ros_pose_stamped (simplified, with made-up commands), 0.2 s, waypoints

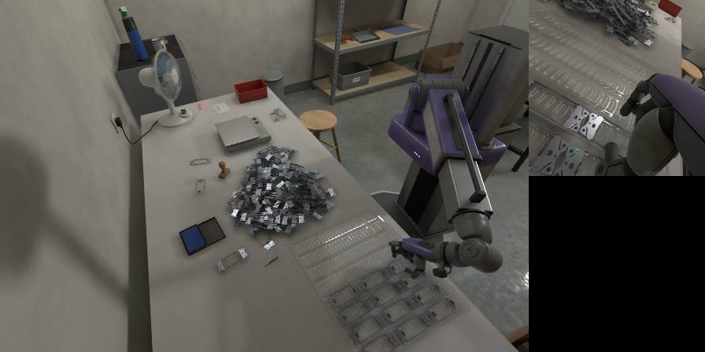R 420 451 20, 26 0 -97, 21 -98 5, 18, tips 16 21 105, 17 75 106, 7 34 75, -8 29 67, -18 31 59. Base. Camera 860 778 819, -12 -73 -68, -97 23 -9
pose: {position: {x: 0.4199, y: 0.4512, z: 0.0205}, orientation: {x: 0.986, y: 0.107, z: 0.128, w: 0.013}}
gripper: {position: 0.0179}
thumb: {thumb_x: 0.0163, thumb_y: 0.0213, thumb_z: 0.1052}
index: {index_x: 0.0165, index_y: 0.0750, index_z: 0.1055}
middle: {middle_x: 0.0066, middle_y: 0.0335, middle_z: 0.0755}
ring: {ring_x: -0.0077, ring_y: 0.0287, ring_z: 0.0673}
little: {little_x: -0.0175, little_y: 0.0308, little_z: 0.0591}
base: {forward: 0.0000, left: 0.0000, turn_left: 0.000}

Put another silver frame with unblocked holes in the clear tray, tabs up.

pose: {position: {x: 0.4273, y: 0.4501, z: 0.0405}, orientation: {x: 0.987, y: 0.119, z: 0.112, w: 0.006}}
gripper: {position: 0.0216}
thumb: {thumb_x: 0.0160, thumb_y: 0.0192, thumb_z: 0.1062}
index: {index_x: 0.0161, index_y: 0.0769, index_z: 0.1055}
middle: {middle_x: 0.0066, middle_y: 0.0355, middle_z: 0.0835}
ring: {ring_x: -0.0087, ring_y: 0.0307, ring_z: 0.0745}
little: {little_x: -0.0176, little_y: 0.0308, little_z: 0.0641}
base: {forward: 0.0000, left: 0.0001, turn_left: 0.000}
